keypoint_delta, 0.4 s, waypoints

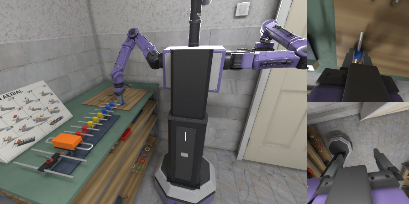R 732 249 1043, 0 100 0, 96 0 -29, 94. L -277 499 1022, 0 100 0, 34 0 94, 30. Base. Camera 1315, -2 45 89, 100 5 0

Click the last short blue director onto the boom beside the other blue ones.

R500500500 L500500500490500472510500528 B500500500
